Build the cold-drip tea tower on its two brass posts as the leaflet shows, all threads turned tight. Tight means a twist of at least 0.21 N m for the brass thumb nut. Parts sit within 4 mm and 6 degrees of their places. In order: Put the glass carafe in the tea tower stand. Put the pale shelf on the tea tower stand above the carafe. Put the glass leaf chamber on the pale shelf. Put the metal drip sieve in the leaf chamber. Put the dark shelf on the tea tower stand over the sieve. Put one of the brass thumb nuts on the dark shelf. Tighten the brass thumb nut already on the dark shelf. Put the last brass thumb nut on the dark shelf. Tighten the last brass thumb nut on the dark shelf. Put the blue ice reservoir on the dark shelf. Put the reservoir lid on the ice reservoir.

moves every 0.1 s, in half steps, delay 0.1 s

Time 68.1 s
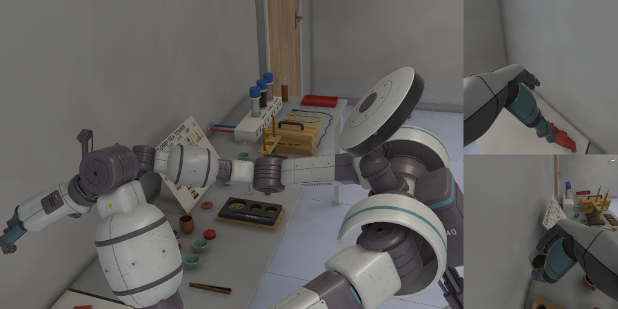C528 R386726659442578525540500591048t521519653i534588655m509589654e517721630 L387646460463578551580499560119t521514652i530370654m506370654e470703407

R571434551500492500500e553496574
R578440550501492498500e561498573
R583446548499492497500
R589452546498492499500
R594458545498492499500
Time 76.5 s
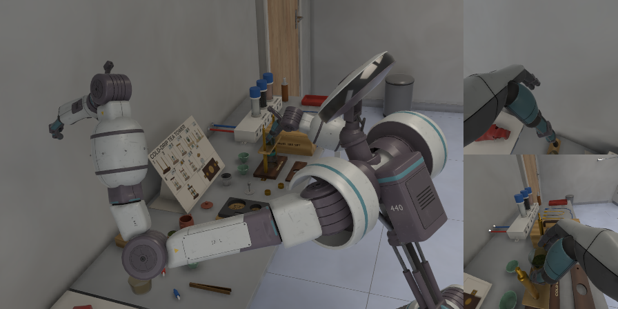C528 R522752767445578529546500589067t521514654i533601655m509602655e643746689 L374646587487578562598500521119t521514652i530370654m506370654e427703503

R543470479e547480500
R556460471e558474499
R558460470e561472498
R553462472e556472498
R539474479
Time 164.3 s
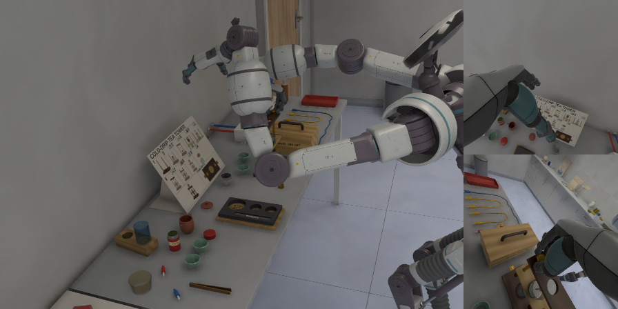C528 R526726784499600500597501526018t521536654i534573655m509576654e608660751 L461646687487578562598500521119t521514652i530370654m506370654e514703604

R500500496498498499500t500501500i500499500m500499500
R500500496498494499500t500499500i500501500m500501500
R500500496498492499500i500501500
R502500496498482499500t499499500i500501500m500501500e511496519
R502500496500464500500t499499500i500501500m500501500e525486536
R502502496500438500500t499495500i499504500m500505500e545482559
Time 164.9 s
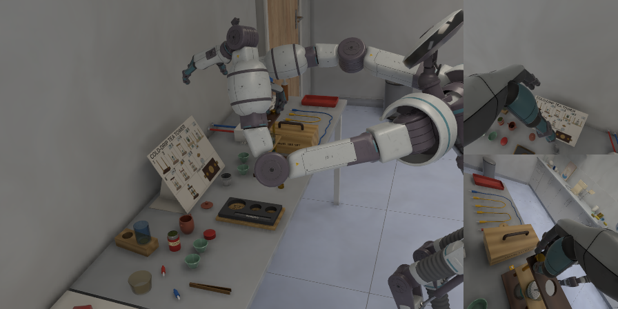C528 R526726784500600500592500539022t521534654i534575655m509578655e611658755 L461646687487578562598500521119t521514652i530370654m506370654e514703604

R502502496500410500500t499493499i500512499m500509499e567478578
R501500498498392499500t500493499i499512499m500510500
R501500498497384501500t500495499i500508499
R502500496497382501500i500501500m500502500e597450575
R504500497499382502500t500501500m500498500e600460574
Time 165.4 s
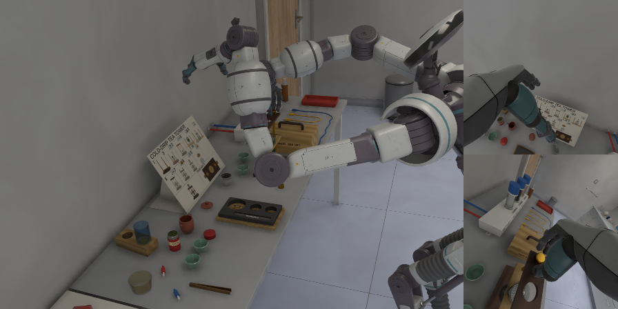C528 R526726784501600499527500596040t521527653i534587654m509588654e630650773 L461646687488578562598500520119t521514652i530370654m506370654e514703604

R504500497499382502500t500503500e603470571
R503502499497382501500t500504500i500499500
R502500501497386501500t500501500i500501500e604508569
R501502503496394503500t500505500i500498500m500497500
R500500500496400503500t501507499i499496500m500496499e581534554
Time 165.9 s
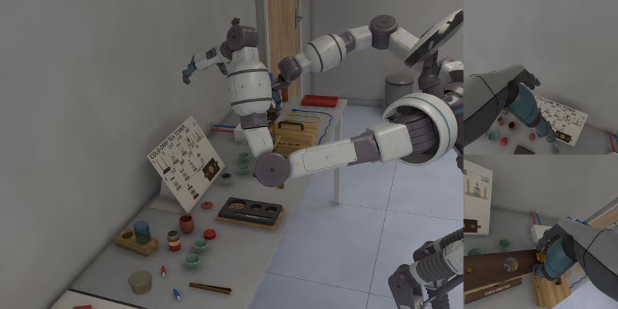C528 R526726783502600501434501575035t521530653i534586654m509585654e654648790 L461646687488578562598500520119t521514652i530370654m506370654e514703604

R501500503496410503500t501508499m500496499
R499498502496420503500t500498500i500501500m500502500e550542535
R500502504496426503500t499495501m500503501
R498500504497428501500
R498502504497428501500
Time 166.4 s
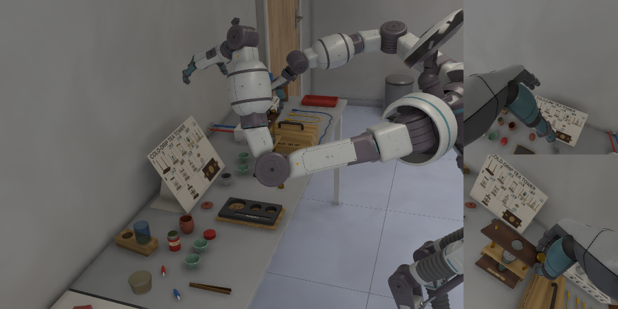C528 R526726784501600501401501513033t521531653i533585654m509585654e665659798 L461646687487578562598500520119t521514652i530370654m506370654e514703604

R497500501497428501500e498590514
R496500503499428502500e480620508
R498500504497424501500e462628495
R498502504498420499500e444618478
R499502502498438499500e446582474
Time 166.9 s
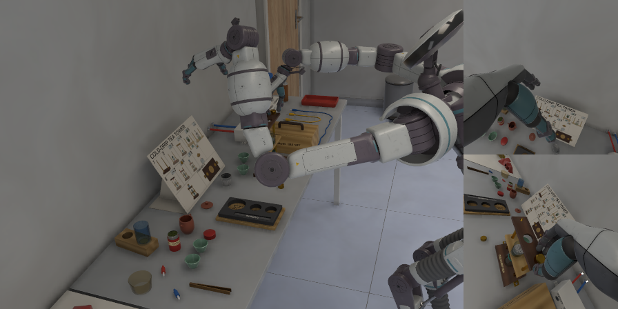C528 R526726784500600501413500450034t521531653i534585654m509585655e658686798 L461646687487578562598500521119t521514652i530370654m506370654e514703604

R498504499498470499500
hold
hold
hold
hold
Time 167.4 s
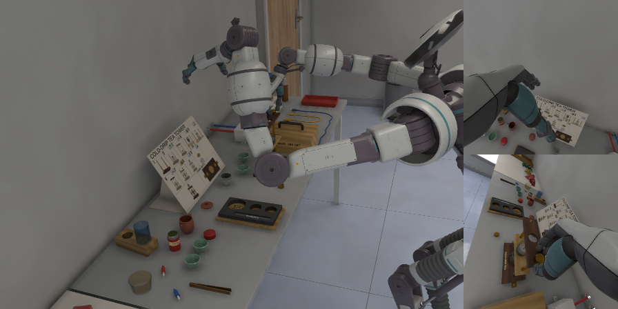C528 R526726784500600500421500439034t521531653i534585654m509585655e654691796 L461646687487578562598500520119t521514652i530370654m506370654e514703604

hold
R498504499
hold
hold
hold
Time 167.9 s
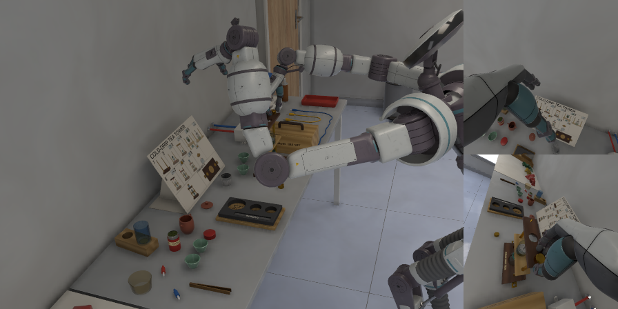C528 R526727784500600500421500439034t521531653i534585654m509585655e654691796 L461646687487578562598500520119t521514652i530370654m506370654e514703604

hold
R500502500500502500500t500503500i500499500m500498500
R500504500500506500500t500506500i500496500m500495500
R502504501500510500500m500495500
R502502501500512500500t500505500i500496500m500495500
R500502500500518500500t500499500i500496500m500495500
R501502498500526500500i500496500m500495500
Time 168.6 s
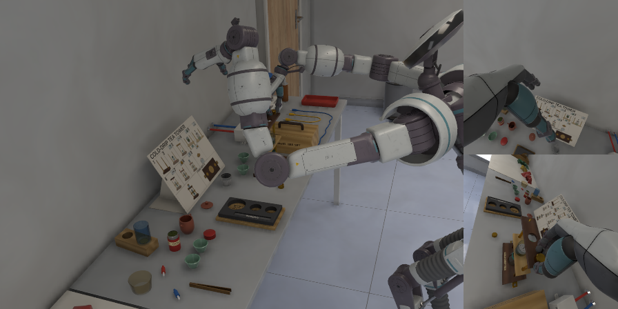C528 R526727784500600500416500445025t521535653i534581654m509580655e657691797 L461646687487578562598500520119t521514652i530370654m506370654e514703604

R500502500500548500500i500496500m500495500
R501504498501568498500i500496500m500501500e542470518
R503504499500578500500i500496501
R502504496500578500500t503503499i500501500m500498499e524476509
R501504498500580500500t505509499i499500500m500494499
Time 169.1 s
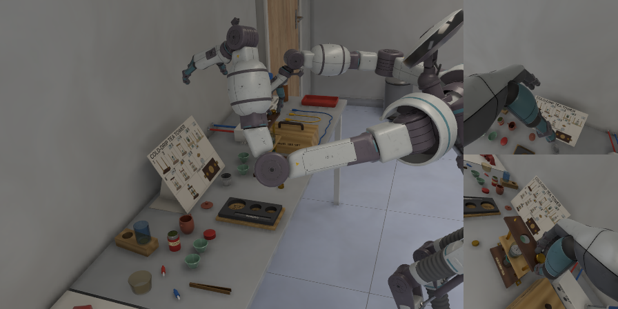C528 R526727784500600500400500492026t515531653i534576655m509579655e664685801 L461646687487578562598500520119t521514652i530370654m506370654e514703604

R499504497503582499500t504514497i499497498m499491497
R498504499503584499500t502517496i499494498m499489496
R501504498501588498500t501515497e459476483
R501504498500596500500
R500504496503604499500i499494498e427476463
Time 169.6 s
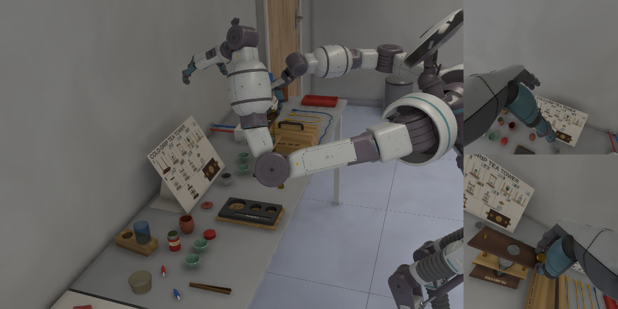C528 R526727784500600499421501561021t516535653i534576654m509577654e658680798 L461646687487578562598500521119t521514652i530370654m506370654e514704604

R499504497503608499500
R498504495502610496500t508513497e399490441
R496504494501612498500t511514497i499494498e397488433
R494506493502612496500e395456422
R494506495502612496500e401424411
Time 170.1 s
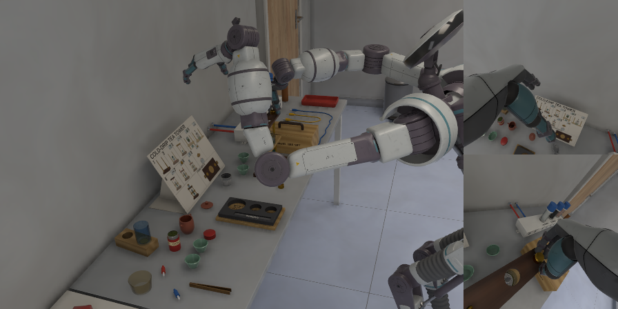C528 R527727784499600499503502600016t504538650i535577654m509572653e636674784 L462646687487578562598500520119t521514652i530370654m506370654e514703604

R493506497502612496500e400420397 Le500498500
R492504498502612496500e404444395 Le501502498
R492504503502604496500t508507499m500498500e413476399 Le501502498
R491504505501588498500e426488409 Le500500500
R493506506501574498500e437490413 Le500500500
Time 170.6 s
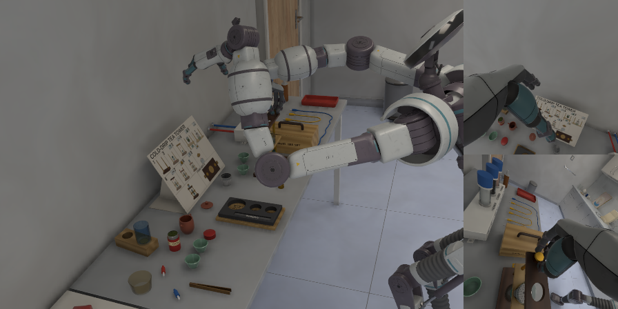C528 R527727783500600500582501558013t513541651i534578654m509571653e615662761 L461646686487578562598500521119t521514652i530370654m506370654e514703604

R495504506501562498500e445492416
R495502506500538500500t507507499i498493498e461498446
R495502506500516500500e484504477
Re494506493
hold
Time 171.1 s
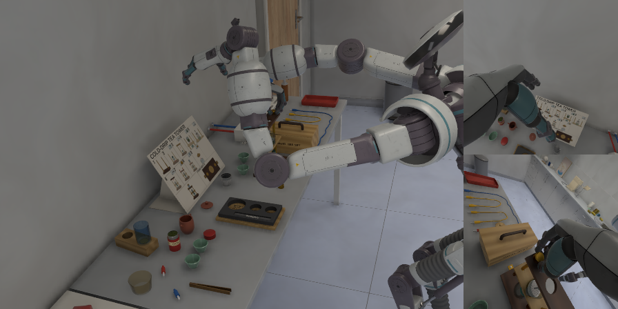C528 R526727783500600500597500526014t512541651i535579655m508571653e608660751 L461646687487578562598500520119t521514652i530370654m506370654e514703604

Rt506507499i498491498
Rt504505499i499494498m500499499
R497502507t501501500i500498500m500499500
R498500508t500499500i500501500m500501500
R498500508500498500500
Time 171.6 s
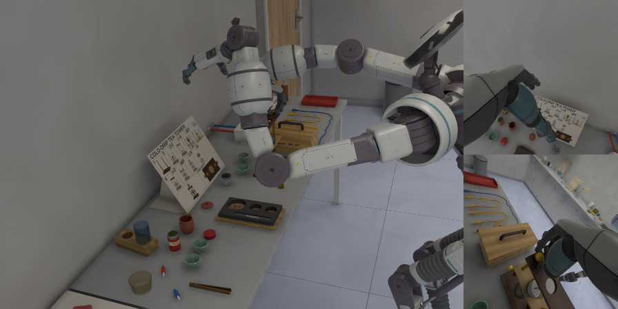C528 R526727783500600500597500526014t511540651i535579655m508571653e608660750 L461646687487578562598500521119t521514652i530370654m506370654e514703604

R497500505500494500500t501499500i500502500m500501500
R497500505500490500500t501499500i500502500m500501500
R500500504500484500500t501496500i500504500m500503500e511496519
R500500504500468500500t505492501i500506500m501510500e526490534
R501502503497448501500t509490502i499504500m501513500e541486555
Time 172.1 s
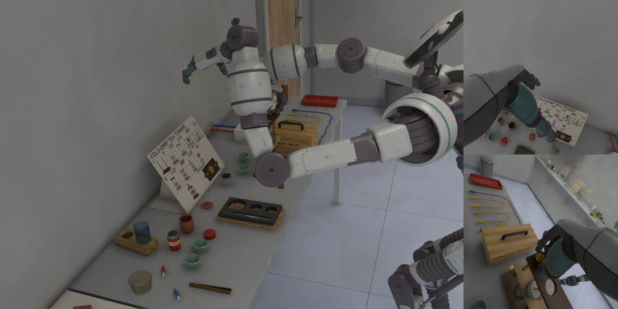C528 R526727784500600500594500534022t511537651i535583655m508575654e610659754 L461646687487578562598500520119t521514652i530370654m506370654e514703604

R500500500497426501500t510492502m501514501e555486570
R499500497499412502500t509494502m501511501
R499502497499404502500t507496501m501505501
R502502496500402500500t502500501m500501501
R502502496500402500500t498502500m500496500e580458560
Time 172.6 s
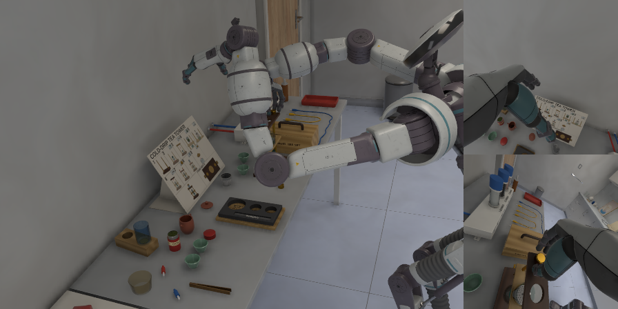C528 R526726784500600500549500587039t525528653i534586655m510591654e626651770 L461646687487578562598500520119t521514652i530370654m506370654e514703604

R502502496499402502500t496502500m499495500
R503504499497402501500t496503499i500498499m500498499e588476562
R504504502497410501500t498506499i500496499m500498499
R503510499499444502500t499508499i500492499m500498499
R500514496499478502500t500508498i500490498
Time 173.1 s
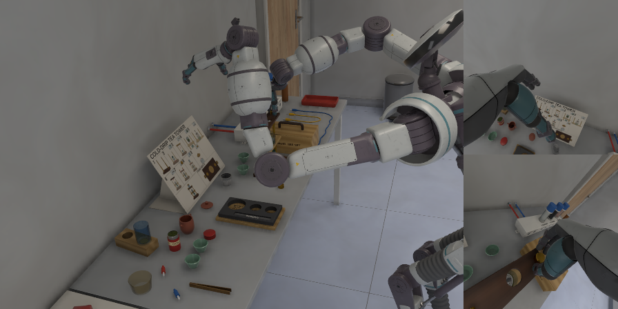C528 R527726785501600500471500596033t522534653i533589655m509587654e645647784 L462646687488578562598500520119t521514652i530370654m506370654e514703604

hold
R494514493498498499500t499503499i500490498
Rt499501500i500491498m500501500
hold
R493512492
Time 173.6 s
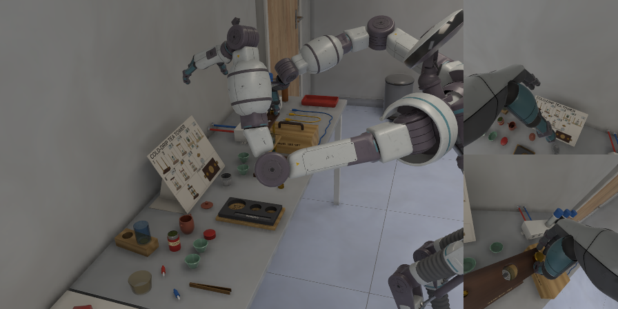C528 R527727784500600500468500595031t523536652i533589655m509585653e646647784 L462646687487578562598500520119t521514652i530370654m506370654e514703604

R489508490
R485502489i500490499
Rt500502500m500499500
hold
Rt501501500i500492498m499500500
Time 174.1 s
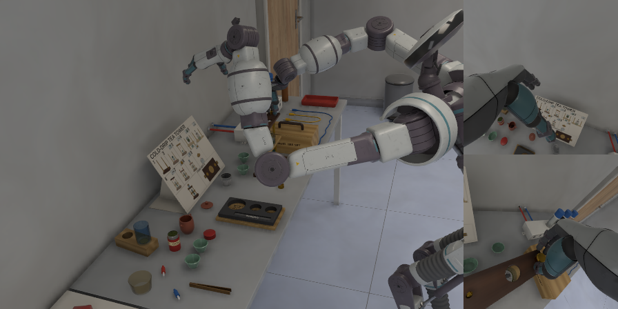C528 R525727783500600500468500595030t521536652i534588656m509586653e644647784 L461646687487578562598500521119t521514652i530370654m506370654e514703604

Rt501498500m500501500
Rt501496501i499496499m500502501
hold
R504502502t500496501i499497500m500502501
R509502504
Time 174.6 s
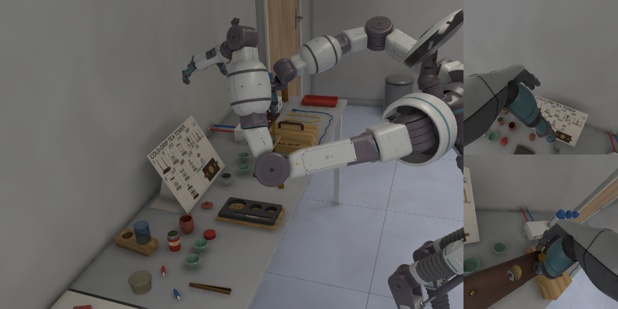C528 R525726783500600500467500594030t522535652i534586655m509587654e644647784 L461646687487578562598500521119t521514652i530370654m506370654e514703604

R512502508t499496500i499497499
R510504507m500501500
hold
Rt499500500
R504502500t500504500i499493499m500498499
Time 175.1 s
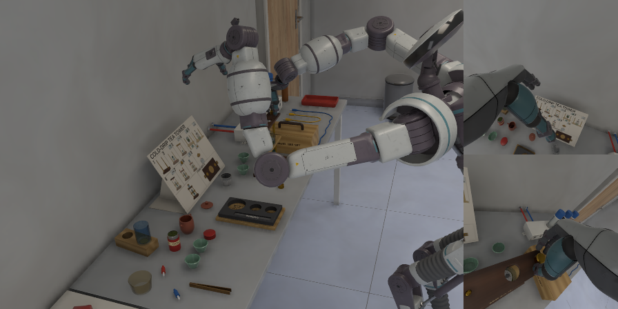C528 R526726784500600500467500594036t522531652i535588655m509588655e646647785 L461646687487578562598500520119t521514652i530370654m506370654e514703604

Rt500508499i499492498m500496499
Rt500508499i499491498
Rt500509498i498490498m500496499
R503504499498504499500t501517496i498485497m500493498
R502504501498506499500t502523493i497482496m499491497
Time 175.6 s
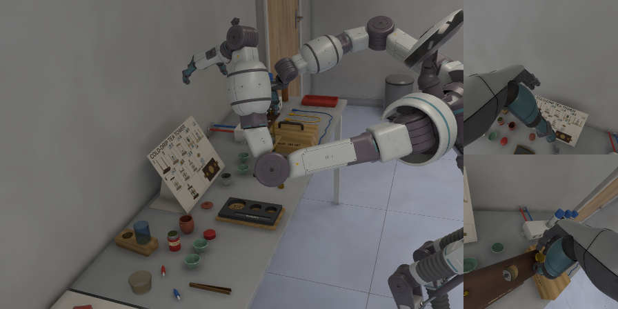C528 R526726784500600500467500594029t522536652i535588655m509584653e646647785 L461646687487578562598500520119t521514652i530370654m506370654e514703604

R502504501500508500500
R501504503501510498500t503524492i497478494m500494498
R501504503499510497500
R501504503499510497500i497477494m500496499e493496492
R503504504498510499500
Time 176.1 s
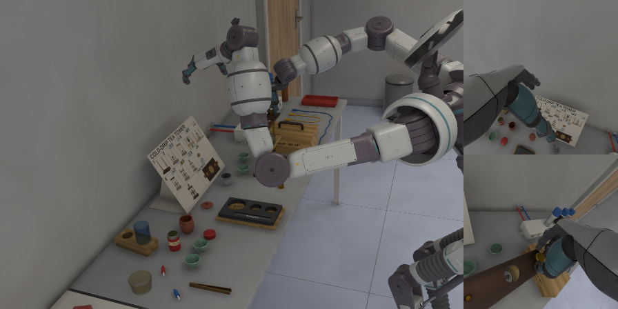C528 R526726784500600500473499596023t520538652i536588656m509576651e644647783 L461646687487578562598500521119t521514652i530370654m506370654e514703604

R503504504498514499500
R503504504499522497500
R501504503499528497500t506524492
R501504503499534497500e468504478
R500504504498536499500
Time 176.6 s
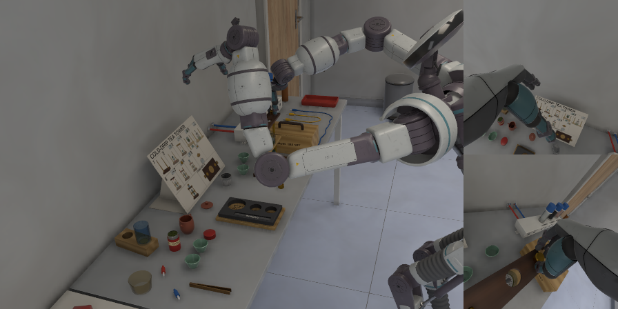C528 R526727784499600501487499599022t519538652i536586656m508575651e641647781 L461646687487578562598500521119t521514652i530370654m506370654e514703604

R498504504498524499500
hold
Rt507524492i498484495
hold
R496504505498506499500
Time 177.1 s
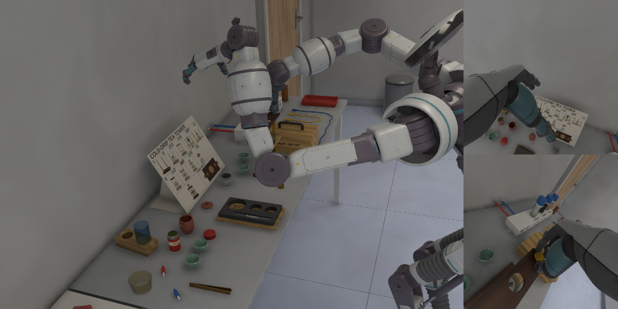C528 R527727784500600500503500600018t520539652i534582655m508573650e637648778 L462646687487578562598500520119t521514652i530370654m506370654e514703604

R495504506498532499500e471504477
R495504506500560500500e447516462
R495502506501576498500i498486496e436526452
R495502506501574498500t509523492e436530452
R497502507501550498500t511523493
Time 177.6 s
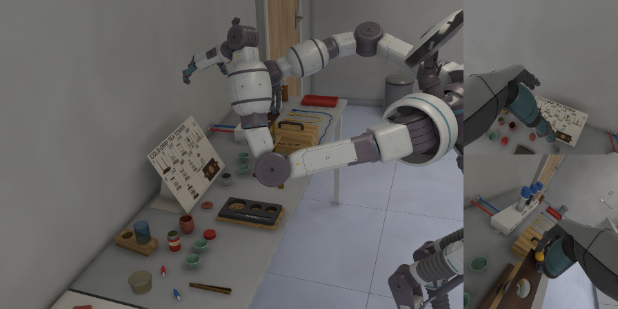C528 R527727783500600499542501591015t516541651i534579654m508573650e626652770 L461646686487578562598500521119t521514652i530370654m506370654e514703604

Rt512522493
R500502509500506500500
Rt513522493
R499502511500506500500
R499502511500522500500
